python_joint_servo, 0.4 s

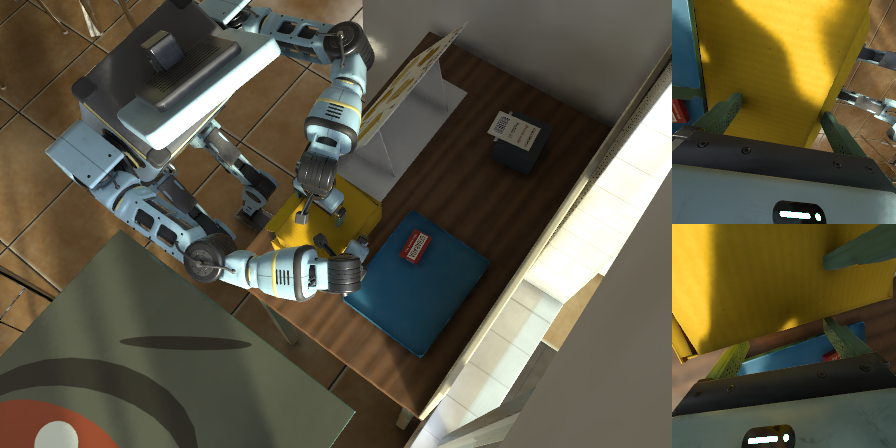R joints 110 3 -54 41 85 -103 -146, 625 -26 900, -26 40 -88, 0 91 42, 104. L joints 140 12 -99 85 -66 89 -20, 503 14 966, -8 0 -100, -100 0 8, 110. Torso joints 345. Base. Camera 956 -379 2269, -28 27 -92, 79 61 -6
right.servo_j([1.926, 0.046, -0.945, 0.718, 1.476, -1.791, -2.548])
right.gripper.move(0.104)
left.servo_j([2.450, 0.216, -1.728, 1.477, -1.160, 1.548, -0.351])
left.gripper.move(0.110)
torso.move(0.345)
base.move(0.000, 0.000, 0.000)

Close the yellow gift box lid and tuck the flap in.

right.servo_j([1.927, 0.044, -0.945, 0.712, 1.475, -1.791, -2.551])
left.servo_j([2.470, 0.269, -1.706, 1.691, -1.145, 1.510, -0.197])
